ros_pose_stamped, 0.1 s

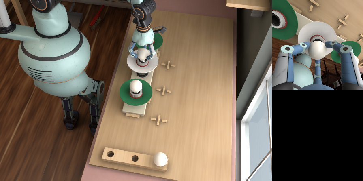R -78 -432 167, 0 0 -100, -100 0 0, 48, tips 0 -32 146, 28 15 146, -28 16 146. Base. Camera -1001 -625 1187, 57 14 -81, 23 -97 -1
pose: {position: {x: -0.0783, y: -0.4321, z: 0.1666}, orientation: {x: 0.708, y: -0.706, z: 0.000, w: 0.001}}
gripper: {position: 0.0478}
thumb: {thumb_x: 0.0000, thumb_y: -0.0321, thumb_z: 0.1460}
index: {index_x: 0.0275, index_y: 0.0147, index_z: 0.1460}
middle: {middle_x: -0.0278, middle_y: 0.0165, middle_z: 0.1461}
base: {forward: 0.0000, left: 0.0000, turn_left: 0.000}

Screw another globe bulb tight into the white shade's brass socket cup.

pose: {position: {x: -0.0785, y: -0.4312, z: 0.1667}, orientation: {x: 0.508, y: -0.861, z: 0.002, w: 0.002}}
gripper: {position: 0.0325}
thumb: {thumb_x: 0.0000, thumb_y: -0.0126, thumb_z: 0.1389}
index: {index_x: 0.0022, index_y: 0.0029, index_z: 0.1350}
middle: {middle_x: -0.0040, middle_y: 0.0020, middle_z: 0.1346}
